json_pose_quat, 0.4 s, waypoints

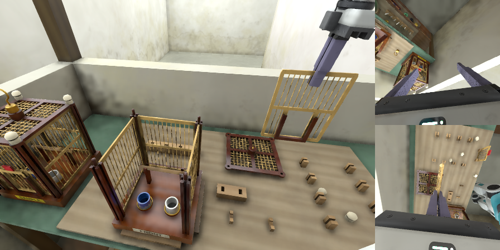R 416 -545 395, 4 5 -100, -81 58 0, 4. L 341 383 430, 47 18 -87, -35 94 0, 128. Base. Head -25 37. Camera 149 -37 588, 72 -34 -60, -42 -91 0
{"right": {"position": [0.416, -0.545, 0.395], "rotation": [0.029, -0.458, 0.888, 0.012], "gripper": 0.004}, "left": {"position": [0.341, 0.383, 0.430], "rotation": [0.255, -0.170, 0.951, 0.047], "gripper": 0.128}, "base": [0.000, 0.000, 0.000], "head": [-0.434, 0.647]}

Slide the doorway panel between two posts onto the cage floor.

{"right": {"position": [0.421, -0.414, 0.465], "rotation": [0.030, -0.458, 0.888, 0.015], "gripper": 0.000}}
